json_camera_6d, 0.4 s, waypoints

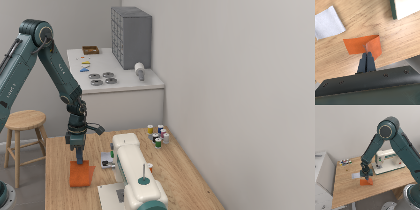R -293 208 1255, -4 92 39, 12 39 -91, 2. Camera 784, 3 -92 -40
{"arm": {"position": [-0.293, 0.208, 1.255], "rotation": [0.992, -0.012, 0.122, 0.117, 0.388, -0.914], "gripper": 0.002}}

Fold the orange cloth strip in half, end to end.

{"arm": {"position": [-0.300, 0.223, 1.308], "rotation": [0.992, -0.012, 0.122, 0.117, 0.392, -0.913], "gripper": 0.004}}
